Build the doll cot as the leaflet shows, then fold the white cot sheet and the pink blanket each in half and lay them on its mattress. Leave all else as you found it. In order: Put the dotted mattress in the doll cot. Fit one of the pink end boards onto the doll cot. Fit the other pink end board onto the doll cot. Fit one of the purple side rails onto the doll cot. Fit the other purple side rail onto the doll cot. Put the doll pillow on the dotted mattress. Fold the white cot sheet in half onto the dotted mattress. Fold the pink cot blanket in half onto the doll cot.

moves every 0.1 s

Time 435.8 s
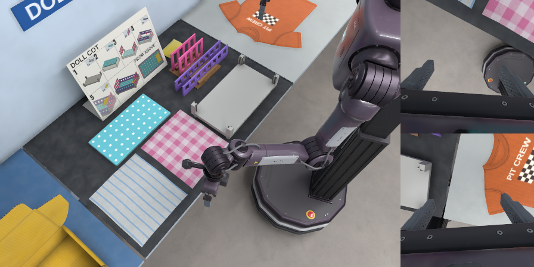C560 R573737545500600500531500595110e639631555 L515763349500600500531500595110e599736369

R501499499 L501499500
hold
L499499500499501501500
L496499502498502501500
L493498505497503502500
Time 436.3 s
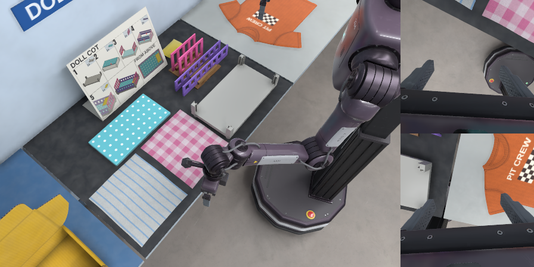C560 R573737545500600500531500595110e639631555 L515763350499600498532502595110e599736369

L489497507495505503500
L487496510494506504500
L484494513494507505500
L481493517493509506500
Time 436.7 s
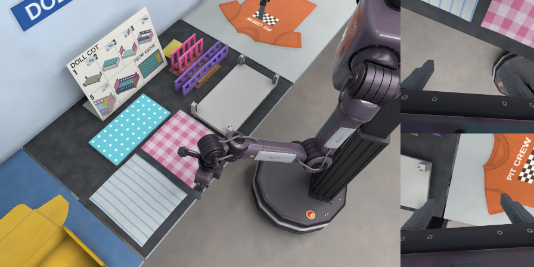C560 R573737545500600500531500595110e638631555 L508761354493599490540512591110e597735367

L477491522492510508500
L474488527491511509500
L472485533491512511500
L470481539492512512500
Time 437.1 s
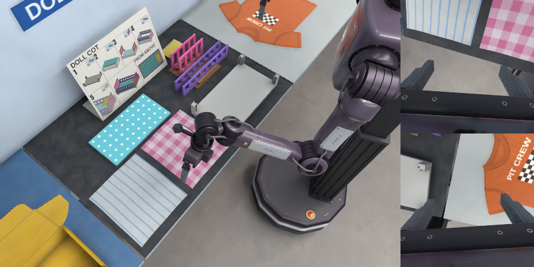C560 R573737545500600500531500595110e639631555 L496756367477595479552530580110e593733363

L469476546493513514500e481493499
L470474552494514515500
L474473558495516516500
L479474561495516516500
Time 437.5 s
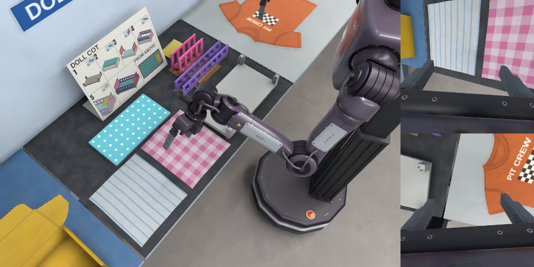C560 R573737545500600500531500595110e639631555 L483746390453585477559550564110e584729361

L486478563496517515500
L493484563497518514500
L501492561498519512500e477483495
L509501556498519509500e477480493
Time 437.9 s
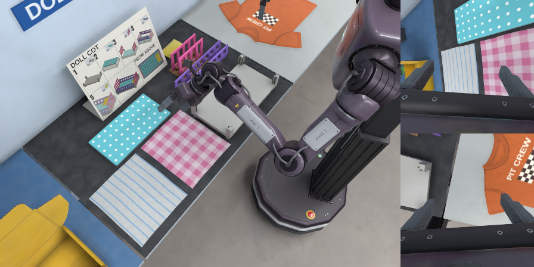C560 R573737545500600500531500595110e639631555 L479739417431572487560566544110e574722358

R501499499 L516511551497520506500e478479493
L521519542497519502500e481480494
L523527534497519499500e482480495
L524533528496520496500e481478496
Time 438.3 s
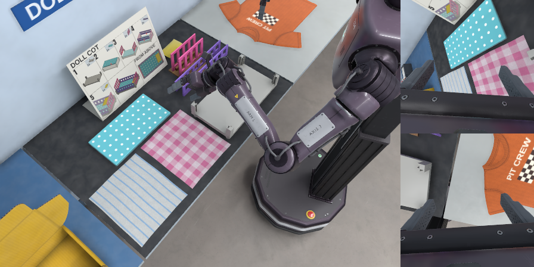C560 R573737545500600500531500595110e639631555 L487747437427568504567571522110e565712354

L523537521495520493500e481478499
L521538515494521490500e481477502
L519538509493521488500e480476505
L515536502493520487500e480474507
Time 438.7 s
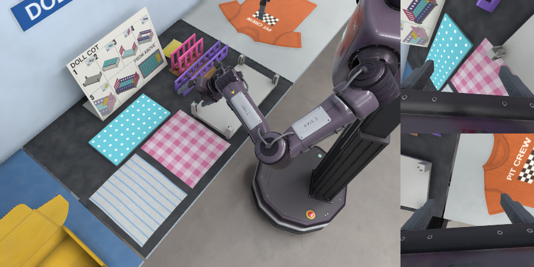C560 R573737545500600500531500595110e639631555 L496764444440578518578562492110e557702354

L511532495492519486500e481473508
L507526486491518486500e483472509
L504520479491515486500e485473509
L502514472492511486500e487473507
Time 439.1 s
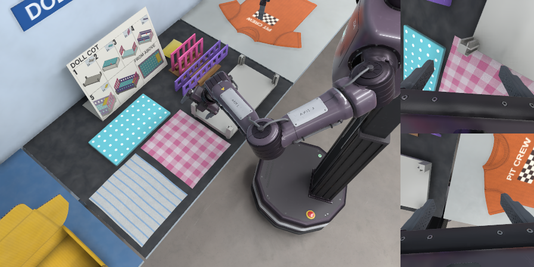C560 R573737545500600500531500595110e639631555 L499777439463591520583542464110e549690357

L499508467492508487500e488473508
L496503463492505488500e490475508
L495498462493503489500e492475506
L495494463493501490500e493477507
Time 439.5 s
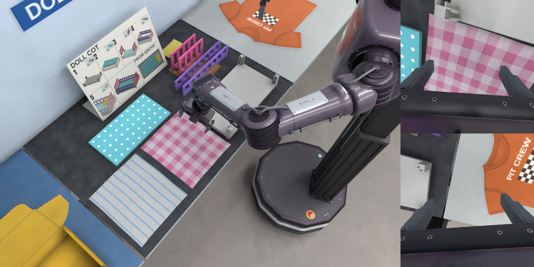C560 R573737545500600500531500595110e639631555 L498779424482598511585521452110e545678358

L494491465494500491500e494480508
L495490468495499492500e496483506
L495488471496498493500e497486505
L496488475497498494500e498486505
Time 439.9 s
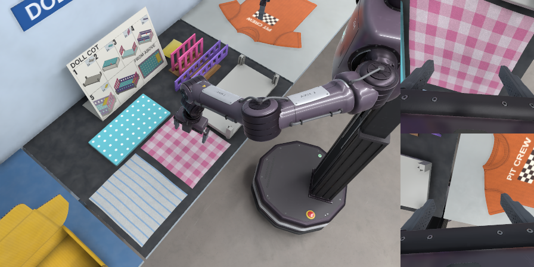C560 R573737545500600500531500595110e639631555 L495775409495600503588506452110e544670359

L496489479497498496500e497489506
L498491484498498497500e497492505
L499493489499499498500
L499496493499499499500
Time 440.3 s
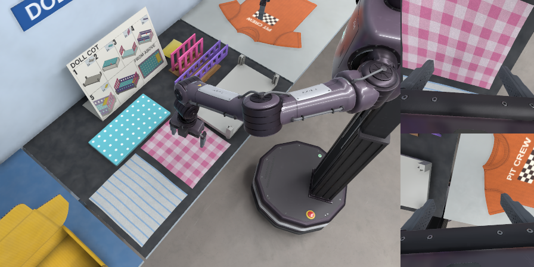C560 R573737545500600500531500595110e639631555 L493771402500600501589501455110e544665359

hold
hold
L502499500
hold
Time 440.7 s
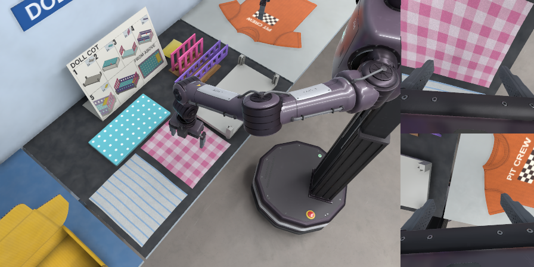C560 R573737545500600500531500595110e639631555 L493771402500600500589500455110e544665360

hold
R502499501 L501499499
R502498504500502501500
R503497507501503502500
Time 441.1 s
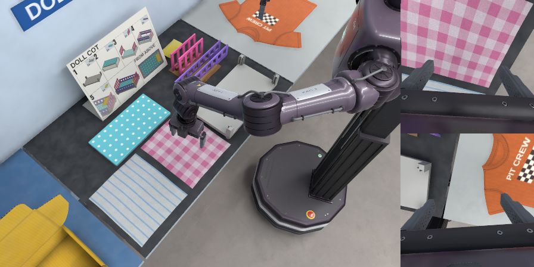C560 R573737546500600500532500595110e640632555 L493771402500600500589500455110e544665359

R504497510501504502500e504498500
R506497512501505502500e506498500
R506496514501506502500e508499501
R508496516501508503500e511501501
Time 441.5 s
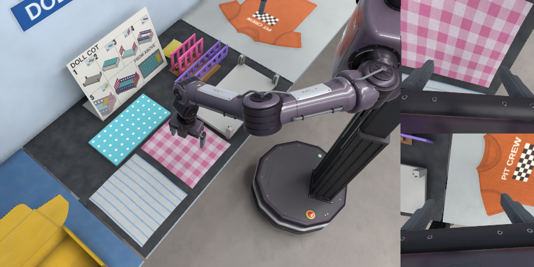C560 R575736551496600502539500592110e645632556 L493771402500600500589500455110e544665359

R509496518500509503500e514502502
R510497518500508503500e515504502
R512499518499509504500e517506502
R514501516498509504500e520509503
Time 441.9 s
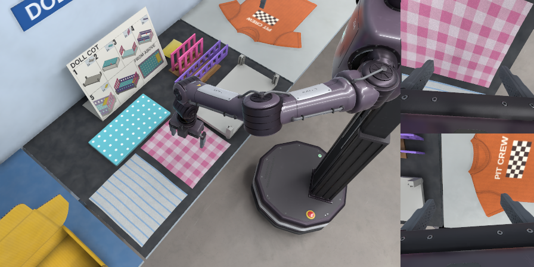C560 R579735560491600501551503586110e654634557 L493771402500600500589500455110e544665359

R514502514496509503500e520513504
R514505510495508503500e519516504
R513509506494507504500
R511512500492507504500
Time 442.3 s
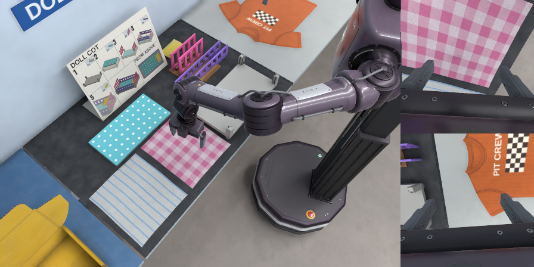C560 R584738565485599495561513578110e664642559 L493771402500600500589500455110e544665360

R509514495491506503500e514526504
R505516489490504504500e512532504
R500518482489502504500e509535504
R495519475489500504500e502538503
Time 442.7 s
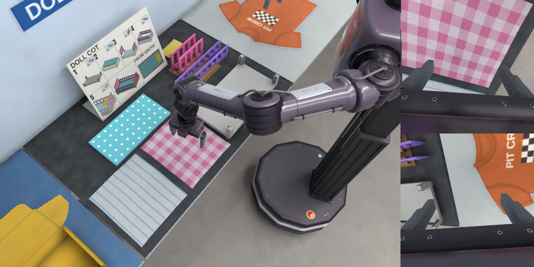C560 R586746561479596481565529571110e670654560 L493771402500600500589500455110e544665360

R490519469489499504500e498540503
R485517463489497504500e493541503
R481515458489494504500e486541502
R476511454489492505500e480538501
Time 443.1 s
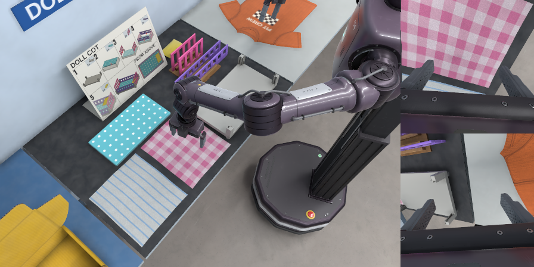C560 R579754545475590463559544568110e667670561 L493771402500600500589500455110e544665360

R474509451490490504500e473535500
R473506448492488504500e467531499
R472502446494485505500e462526498
R472499445495481506500e457521496
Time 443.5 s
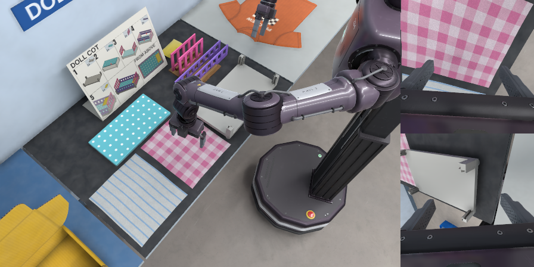C560 R566757523478582447542557571110e654683560 L493771402500600500589500455110e544665360

R473498445498478507500e453515494
R475497446500476509500e451510492
R478495448502474510500e450504490
R481494452504473510500e449497488
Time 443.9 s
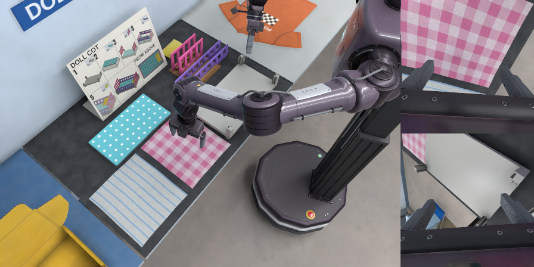C560 R555756499489579440507561579110e634687557 L493771402500600500589500455110e544665360

R484494458506473510500e449491486
R487495464508474510500e453486485
R489495471510475509500e456482483
R490494478511476508500e458477481
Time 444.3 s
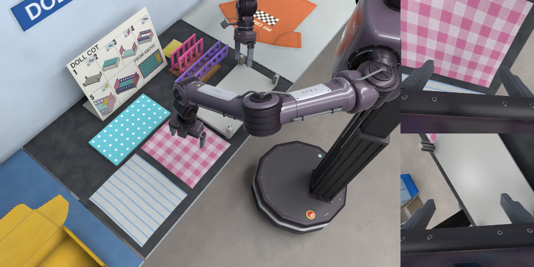C560 R548754483501585448465549580110e614681551 L493771402500600500589500455110e544665359

R490495484511477508500e462475480
R491495490512479507500e467475479
R492495496512480507500e472474480
R492494500512482506500e474473480
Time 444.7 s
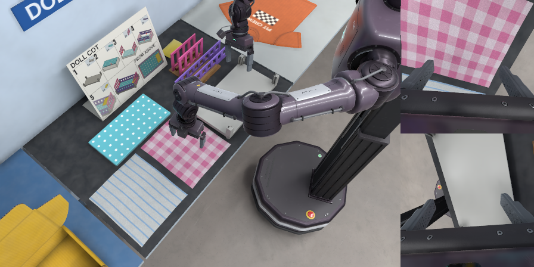C560 R543752478505594465435530570110e600670543 L493771401500600500589500455110e544665359

R491494503513484505500e477475478
R491493506512485505500e482476481
R491493508511487505500e486478483
R492493509510489504500e488479483
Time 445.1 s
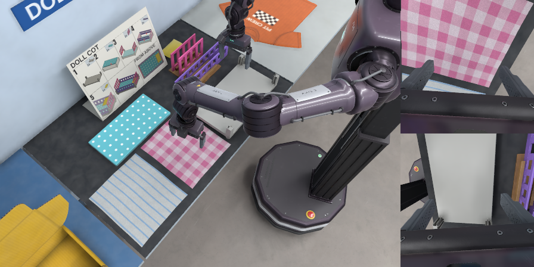C560 R539749480504599484418512557110e592659535 L493771401500600500589500455110e544665359

R494493509509491503500e490483484
R494493509508493503500e492487486
R495494508507494502500e494489489
R497495506505496501500e495494491
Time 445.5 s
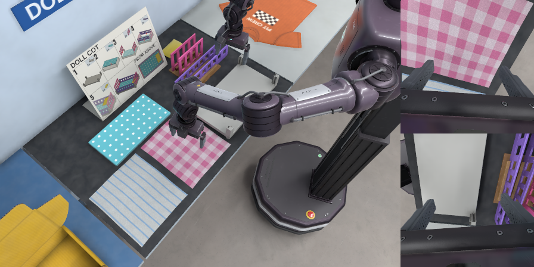C560 R535747484501600497412502547110e589652530 L493771401500600500589500455110e544665359

R498497504503497501500e496496493
R500498502
hold
hold
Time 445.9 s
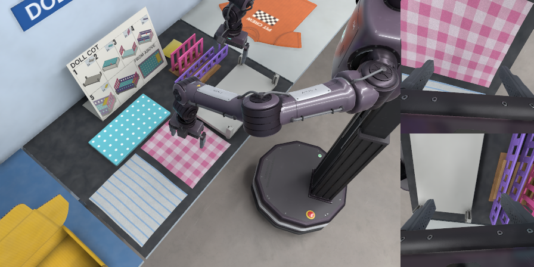C560 R534746485500600500411500545110e589650528 L493771401500600500589500455110e544665359

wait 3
R503499501
hold
hold
R502499501
hold
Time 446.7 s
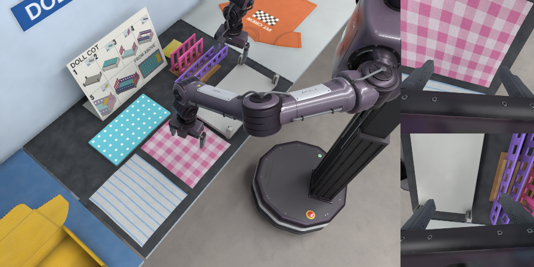C560 R535746485500600500411500545110e589650529 L493771401500600500589500455110e544665359

hold
B503503499
B508509496
B515517493
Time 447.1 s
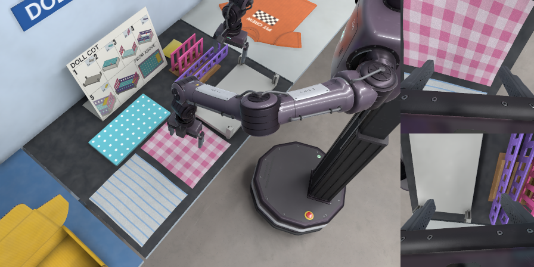C560 R533746485500600499411500546110e588650528 L491770401500600500589500454110e541665359

B522524490
B528530488
B532535486
B536540484
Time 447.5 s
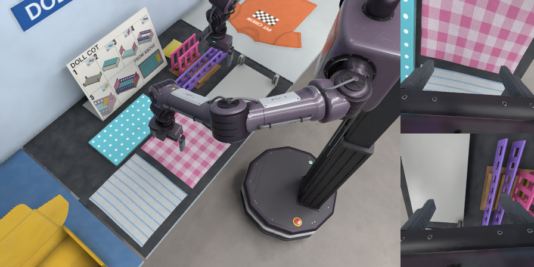C560 R518746480500600500413501549110e576650522 L472771398500600500587500451110e524665355

B540543482
B542546480
B544547480
B545548480
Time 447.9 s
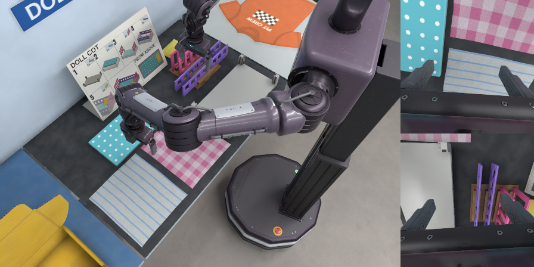C560 R497746474500600500416500554110e558650513 L446771395500600500584500446110e495665349

B544548480
B543547480
B541544482
B537540484
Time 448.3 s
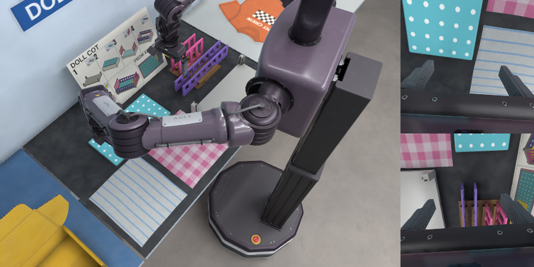C560 R475746469500600500419500559110e538650505 L420771394500600500581500441110e466665345

B533535485
B528530487
B522525489
B516519492
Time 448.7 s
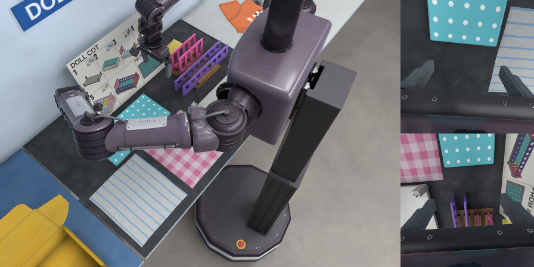C560 R462746468500600500422501562110e525650501 L404771395500600500578500438110e446665343

B510512495
B504504499
hold
hold
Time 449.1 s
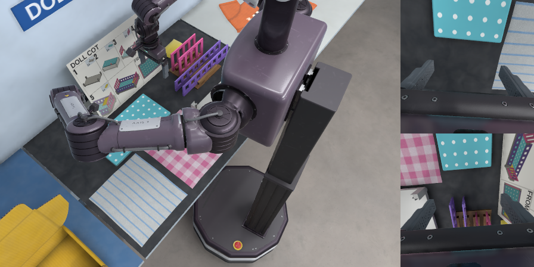C560 R460746467500600500422500563110e522650500 L402771395500600500578500438110e442665343

hold
hold
hold
hold
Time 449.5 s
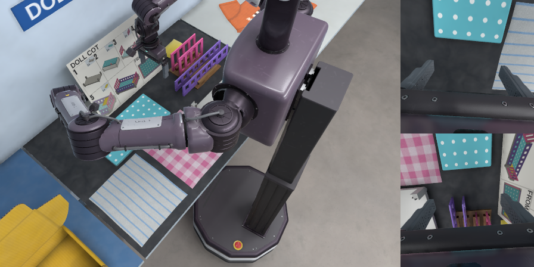C560 R460746467500600500422500563110e522650499 L401771395500600500578500438110e442665343

hold
hold
hold
R502507500500500500492 L502501500500500500493
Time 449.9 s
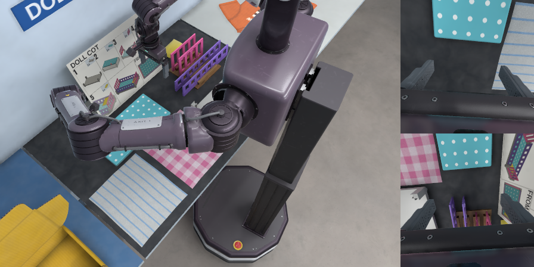C560 R460746467500600500422500563110e522650499 L402771395500600500578500438110e442665343

R501517500500500500474 L501504500500500500475
R501529500 L501509500
R501539500500500500460 L501512500500500500460
R502543500500500500462 L502514501500500500463
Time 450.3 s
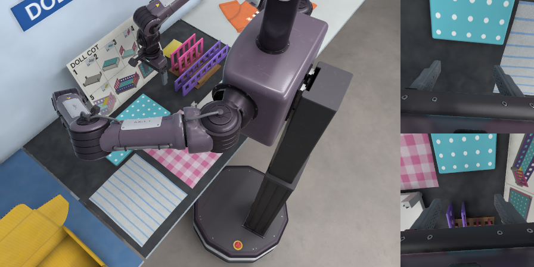C560 R460761467501600500422501563082e519657498 L401776395500600500578500438080e442667344

R502543500500500501460 L502514501500500500460
R502543500500500501473e491524491 L502514500500500501473
R502541500500500501480 L502512500500500501481
R502531500 L502509499
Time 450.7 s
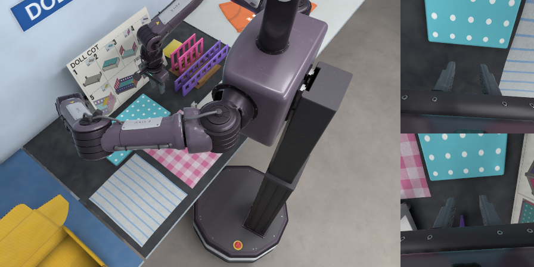C560 R460779467500600500422501563040e517668495 L402782395500600500578500438040e442671346

R502520500 L501505500
R501509501
hold
L502499500
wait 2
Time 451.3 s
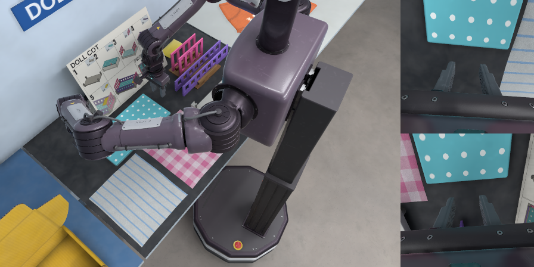C560 R460783467500600500422500563040e516672494 L402783395500600500578500438040e442672347

hold
L502498500
L503498500
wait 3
R502507500 L502506501
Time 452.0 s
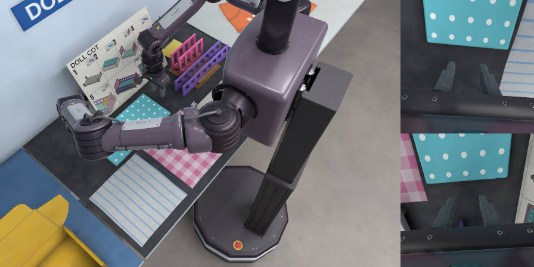C560 R460783467500600500422500563040e516672494 L402783395500600500578500438040e442672346

R501516500 L502514501
R500522499 L502521502
R500525498 L503524503
R500523498 L503522503
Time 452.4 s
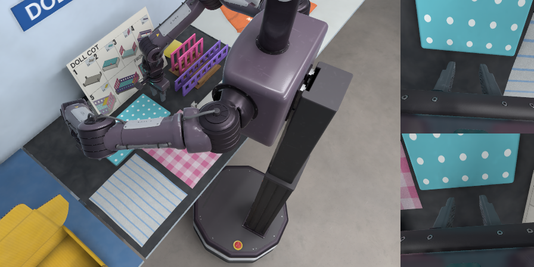C560 R459793467500600499422500563040e515678491 L402792396500600500578500438040e443678351

R500517498 L503516502
R499509497 L505509503
R499504496 L506504504
R498501496 L505501504
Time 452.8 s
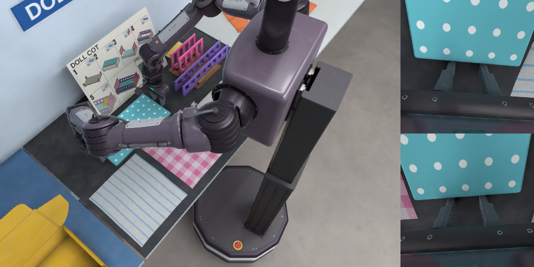C560 R458798465500600500422500563040e513682488 L403797397500600500578500438040e444681353

R498500495 L505499504
R498499495500500500500 L505499505
R497499494 L506499506
hold
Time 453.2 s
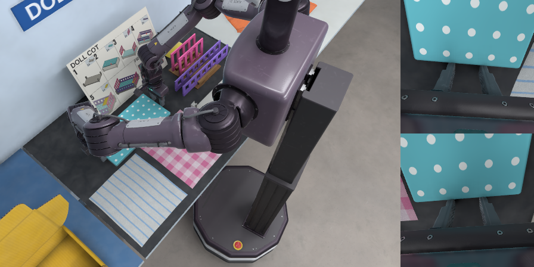C560 R458798465501600501422500563040e512682486 L404798397499600499578500438040e444682354

hold
R497497494 L506496507
R497493494e497495497 L506492507
R498484494 L506484507
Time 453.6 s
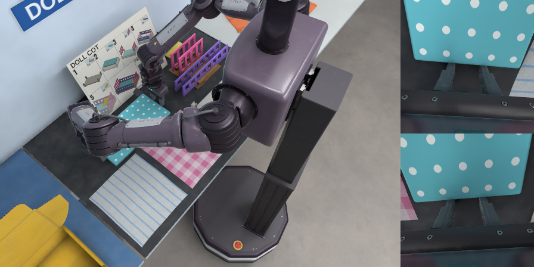C560 R458797465501600501422500563040e512681486 L404796397499600498578500438040e444681353

R499476495 L508477506
R507471498499499502500 L518471508502499499500e496483490
R515467503499497502500 L529467510502498499500e496480486
R523467507498496501500 L539467513502497498500e498482485
